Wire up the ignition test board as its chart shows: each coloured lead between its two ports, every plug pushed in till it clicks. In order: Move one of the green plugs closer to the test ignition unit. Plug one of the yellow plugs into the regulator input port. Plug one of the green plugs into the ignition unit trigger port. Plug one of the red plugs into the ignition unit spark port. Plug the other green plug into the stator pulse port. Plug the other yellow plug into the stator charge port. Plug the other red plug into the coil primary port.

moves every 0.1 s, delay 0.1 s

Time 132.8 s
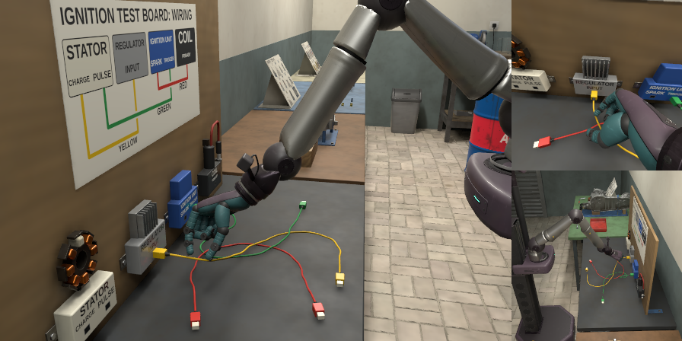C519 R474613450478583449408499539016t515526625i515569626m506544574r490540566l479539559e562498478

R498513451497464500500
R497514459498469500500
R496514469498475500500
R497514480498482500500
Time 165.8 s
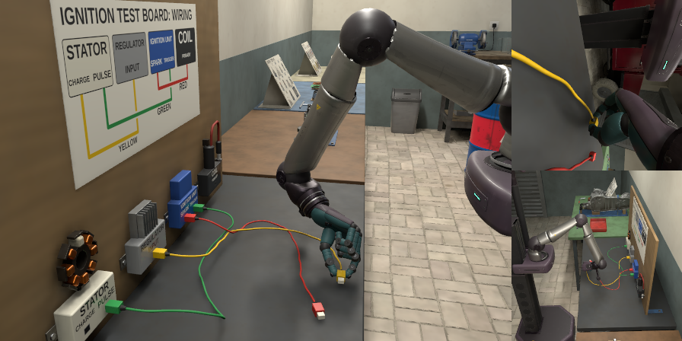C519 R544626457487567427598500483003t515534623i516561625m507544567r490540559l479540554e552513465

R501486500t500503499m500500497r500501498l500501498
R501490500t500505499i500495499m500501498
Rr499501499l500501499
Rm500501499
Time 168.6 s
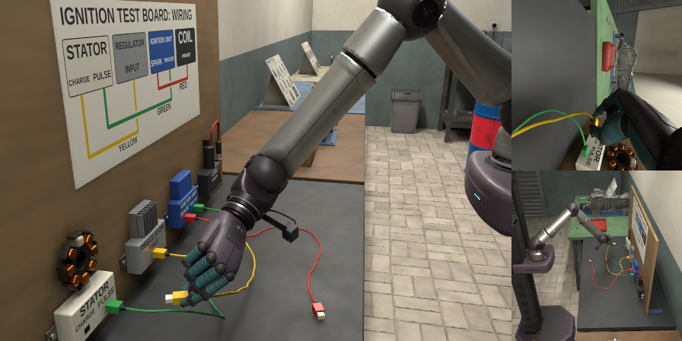C519 R472606405426567492511500401003t514535624i516561625m507545563r490543556l478542551e562501443

R449495467500524500500
R454497475500520501500
R462499485500515501500
R471500493500510501500
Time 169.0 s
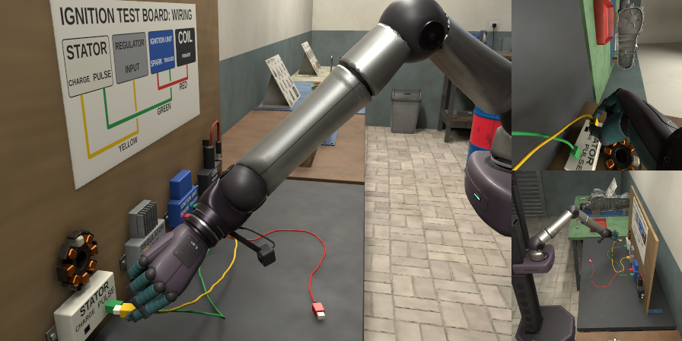C519 R456605395427568511485500401003t514535624i516561625m507545563r490543556l478542551e561509434

R482500498500506501500
Rt503514495i501486495
Rt503508498i501492498l500500499
Rt503506498i501494498
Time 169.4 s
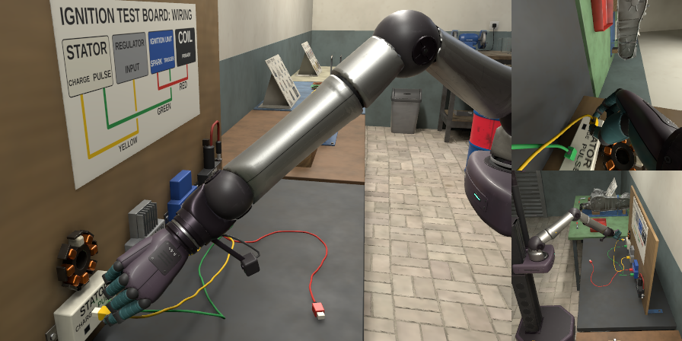C519 R450606394428568516478500402003t514535624i515561625m507545563r490543556l478542551e559514433

R500499501500500501500t502507498
hold
Ri500493498l501500500
hold
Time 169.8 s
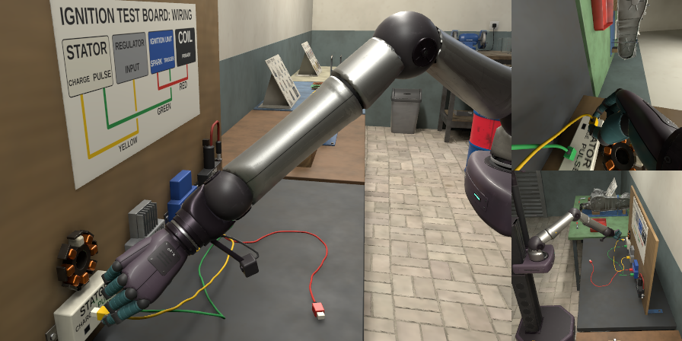C519 R450606395427567516478500402004t516534624i516562625m507545563r489543556l478542550e559515433

hold
hold
hold
hold
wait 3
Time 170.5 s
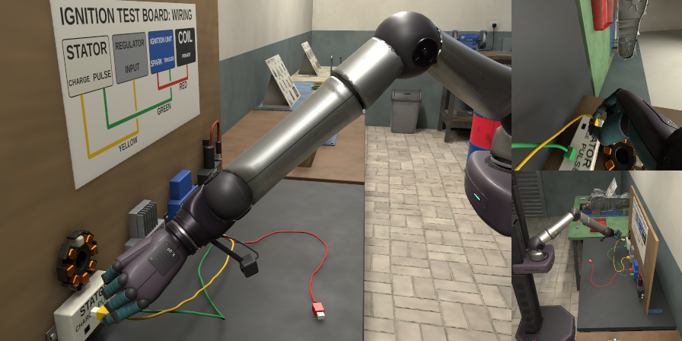C519 R450606395427567516478499402004t516534624i515562625m507545563r489543556l478542551e559515433

hold
hold
hold
R500507501500500499500t500507498
R499514501501501498500
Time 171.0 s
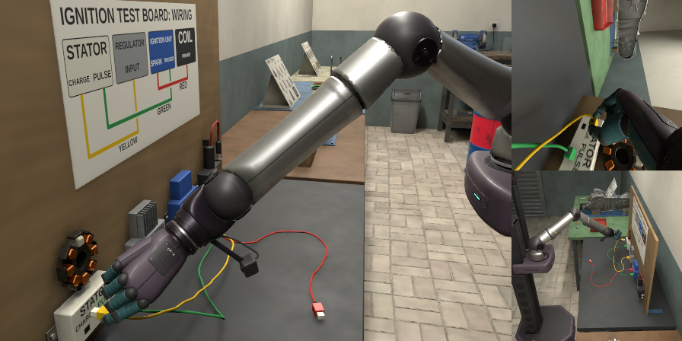C519 R450606394427567516478499402004t516534624i515562625m507545563r489543556l478542551e559515433

R498519501
R497518501501501498500
R497514501501500498500
R497509501500500497500
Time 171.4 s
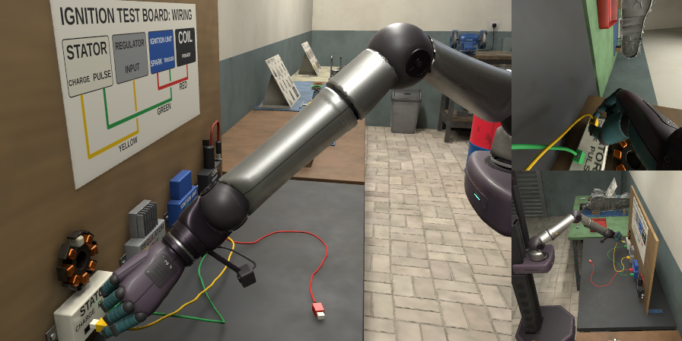C519 R448612395429569517477501403004t515534624i515562625m507545563r489543556l478542551e556520434

R498505501500500498500
hold
hold
hold
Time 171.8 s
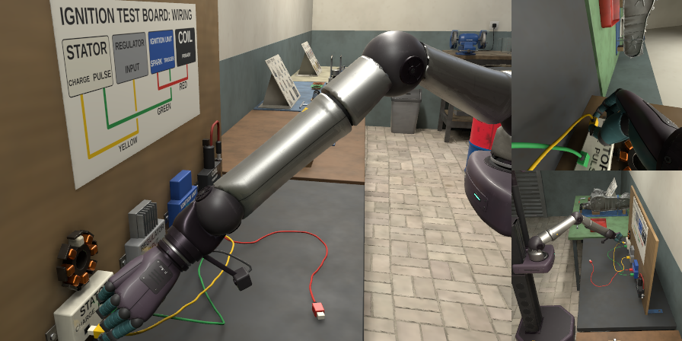C519 R447614395431570517477502403004t515534624i515562625m507545563r489543556l478542551e555522434

hold
R501499501
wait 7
R501499502
R500499503
R499499503
R498499503
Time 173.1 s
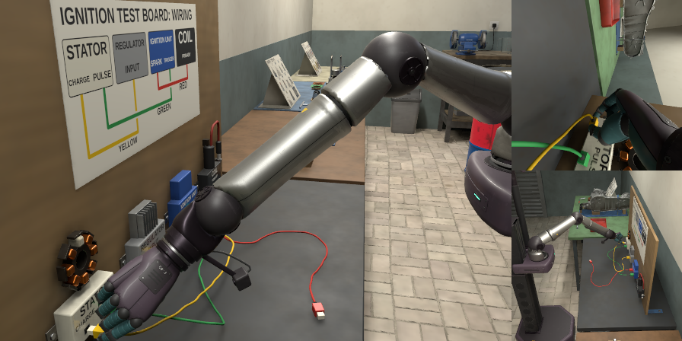C519 R447614395431570517477502403004t515534624i515562625m507545563r489543556l478542551e555522435

R497499502
R497499502
R497499502
R497498503
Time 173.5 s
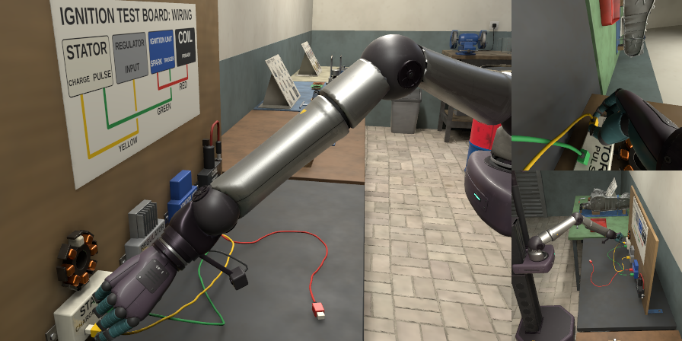C519 R446614395431570517477502403004t515534624i515562625m507545563r489543556l478542551e555523434

Rt500509497i502491497
R498499503t500511497i502489497
Rt500513496i502487496
Rt500514495i502486495
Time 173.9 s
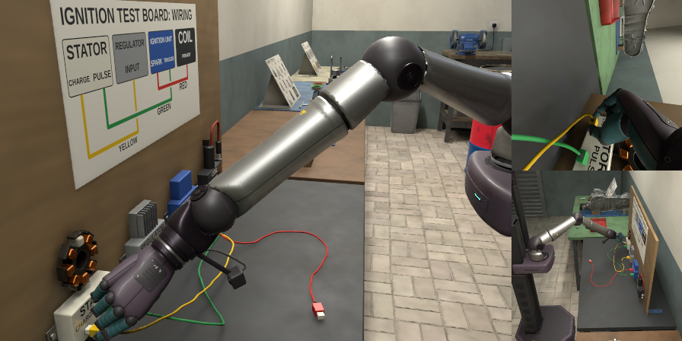C519 R445614395431570517478502403004t516534624i516561625m507545563r489543556l478542551e555524434

Rt500516494i502484494
Rt500517494
Rt501521492i503480492
R498499504t503530486i506471486l500500501
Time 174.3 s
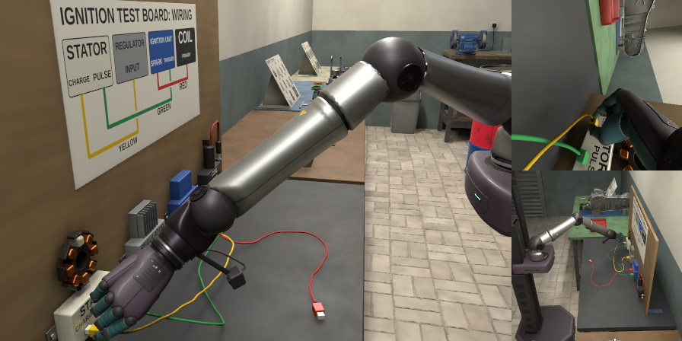C519 R445614395431570517478502403003t515534624i516561625m507545563r489543556l478542551e555524434

R496499505t503532485i506470485
R495499506i506469485
R494499507
R493498507
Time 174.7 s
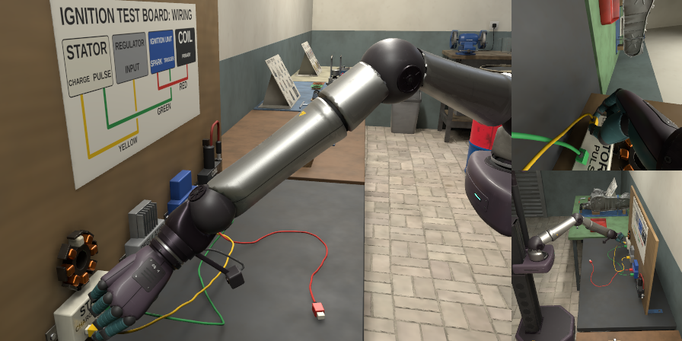C519 R445614396431570517478502402002t515535623i516561625m507545563r489543556l478542551e554525434

R492498507
R491499507
R490499508
R490499508
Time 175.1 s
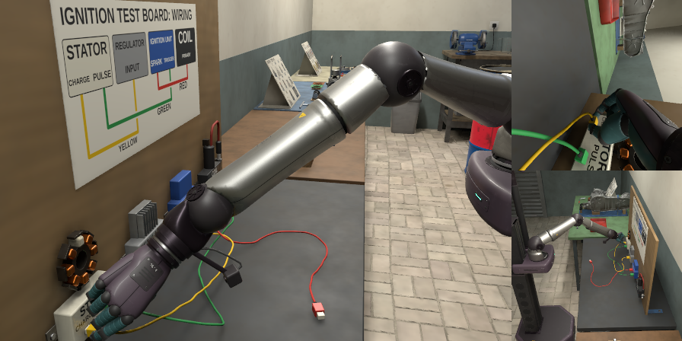C519 R443613396431570516478501402002t516536623i516561625m507545563r489543556l478542551e554526434

R491499507
hold
hold
R495499506
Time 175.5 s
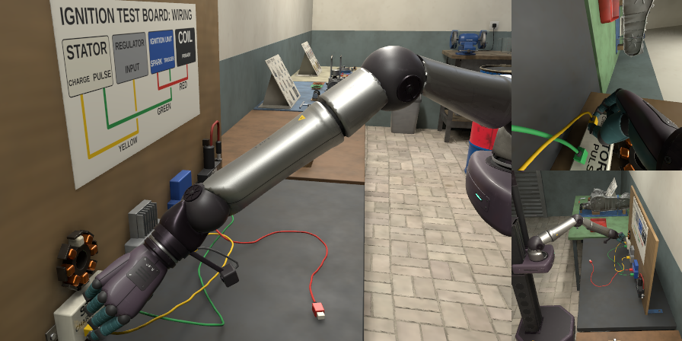C519 R443614396431571516478502402002t517536623i516561625m507545563r489543556l478542551e554527433

R498499504
R501500503
R503500502
R503500502
